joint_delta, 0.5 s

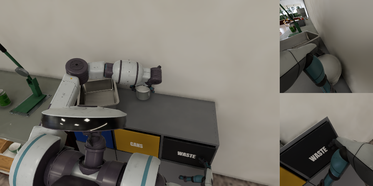R joints 98 113 -119 139 -75 -30 -147, 428 -396 762, 54 71 -45, 79 -61 -1, 119, tips 21 -28 144, 30 144 145, 6 144 146. L joints 144 13 -107 88 76 -106 163, 838 -5 962, 38 -3 -93, -6 -100 1, 119, tips 21 22 148, 30 -132 152, 6 -111 154. Torso joints 291. Camera -163 -262 1721, 77 21 -61, 26 -97 -1

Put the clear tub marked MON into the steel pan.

R500500500500501500499500t500501500i500500500m500500500 L499500500500500501500480t500477506i499517505m500508499
